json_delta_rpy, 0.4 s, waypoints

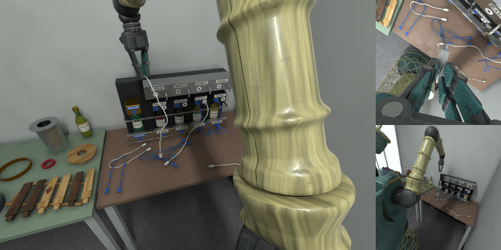R 741 -377 519, -17 1 -99, -10 -100 1, 14. Base. Head -42 37. Camera 115 -59 762, 59 -53 -60, -67 -74 0

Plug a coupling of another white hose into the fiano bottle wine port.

{"arm": {"position": {"x": -99.1, "y": -105.2, "z": 6.4}, "rotation": {"roll": -1.7, "pitch": -0.5, "yaw": -1.4}, "grip": 0.00}, "base": {"forward": -0.1, "left": 0.0, "turn_left": 0.0}, "head": {"pan": 0.2, "tilt": 0.0}}
